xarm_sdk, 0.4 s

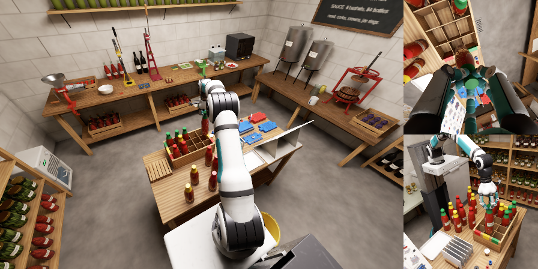R 753 -280 356, 19 -13 -97, 28 -94 18, 21, tips 0 -19 146, 17 -6 146, 11 14 146, -11 15 146, -19 -6 146. Base. Camera 16 147 1010, 61 -33 -72, -47 -88 0
arm.set_servo_cartesian([753.3, -279.6, 356.5, 169.6, -8.4, 18.3])
arm.set_gripper_position(111)
arm.move_thumb(0.0, -18.7, 146.2)
arm.move_index(16.7, -5.6, 146.0)
arm.move_middle(10.5, 14.4, 146.4)
arm.move_ring(-11.1, 14.6, 146.3)
arm.move_little(-18.5, -5.7, 146.5)
base.move(0.0, 0.0, 0.0)

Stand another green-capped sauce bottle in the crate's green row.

arm.set_servo_cartesian([810.8, -266.7, 360.5, 170.0, -8.6, 18.2])
arm.set_gripper_position(31)
arm.move_thumb(0.0, 6.7, 129.7)
arm.move_index(-16.0, 4.8, 120.2)
arm.move_middle(-10.5, -13.7, 119.8)
arm.move_ring(9.0, -13.9, 119.6)
arm.move_little(15.4, 5.9, 119.5)
